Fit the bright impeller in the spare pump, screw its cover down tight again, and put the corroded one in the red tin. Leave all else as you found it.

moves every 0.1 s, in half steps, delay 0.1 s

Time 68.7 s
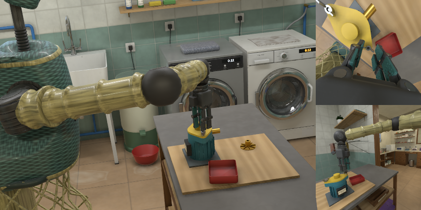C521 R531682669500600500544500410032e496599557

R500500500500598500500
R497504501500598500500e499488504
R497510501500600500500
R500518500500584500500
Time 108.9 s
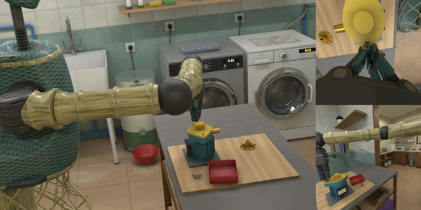C521 R527686701500600500406500533021e505619584

R502480501500564500500
R501480503500586500500
R499486502500598500500
R498492499500600500500
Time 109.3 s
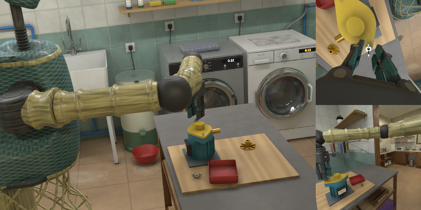C521 R528683702500600500433500575032e505615585

R501496498500600500500e499492497
R500500500499598502500
R500500500499600502500
R500500500500600500500e499490502
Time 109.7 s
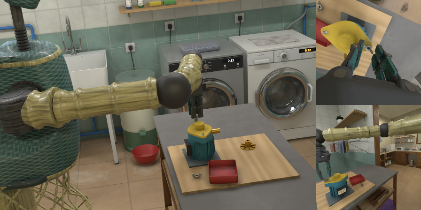C521 R528682701500600500501500600032e505613585

R498500499500600500500
R498498499500598500500
R500498500500598500500e499490502
R499504502500600500500
